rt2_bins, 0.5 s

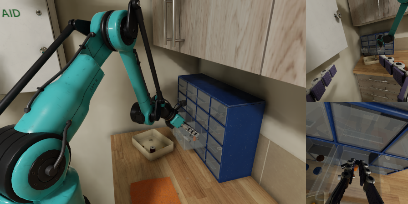R 435 -706 152, 0 -74 -67, -100 0 0, 12. L 506 85 380, 35 -93 -7, -93 -36 2, 116. Camera -278 -336 625, 91 -21 -37, -24 -97 -3

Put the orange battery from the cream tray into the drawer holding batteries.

0 128 129 124 128 128 128 255 128 128 128 128 128 128 0
